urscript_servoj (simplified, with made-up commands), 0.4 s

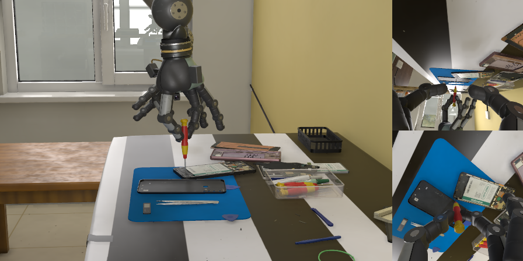R joints 84 4 -111 113 -73 -19 158, 347 32 799, 9 3 -100, 75 65 9, 5, tips 0 -13 144, 23 78 145, 0 11 146, -23 78 145. L joints 76 80 -120 112 -29 24 -63, 347 263 785, 0 -71 -70, 100 0 0, 29, tips 0 25 129, 23 -102 129, 0 -22 131, -23 -103 129. Torso joints 728. Base. Camera 307 -1061 1051, 6 97 -22, 100 -6 0
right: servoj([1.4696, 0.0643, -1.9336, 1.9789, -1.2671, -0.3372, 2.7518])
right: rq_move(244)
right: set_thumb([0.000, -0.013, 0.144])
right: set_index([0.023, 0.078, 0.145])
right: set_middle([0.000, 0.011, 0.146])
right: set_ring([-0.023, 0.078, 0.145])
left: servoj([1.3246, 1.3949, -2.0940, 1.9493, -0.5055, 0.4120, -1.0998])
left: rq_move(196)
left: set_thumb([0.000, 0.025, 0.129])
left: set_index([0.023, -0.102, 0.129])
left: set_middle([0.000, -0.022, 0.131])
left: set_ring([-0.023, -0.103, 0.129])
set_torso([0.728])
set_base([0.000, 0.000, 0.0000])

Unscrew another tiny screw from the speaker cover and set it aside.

right: servoj([1.5204, 0.1022, -1.9915, 1.9972, -1.1369, -0.2953, 2.0696])
right: rq_move(255)
right: set_thumb([0.000, 0.005, 0.135])
right: set_middle([0.000, -0.019, 0.130])
left: servoj([1.3266, 1.3959, -2.0933, 1.9505, -0.5077, 0.4123, -1.0990])
left: set_middle([0.000, -0.022, 0.130])
left: set_ring([-0.023, -0.102, 0.130])
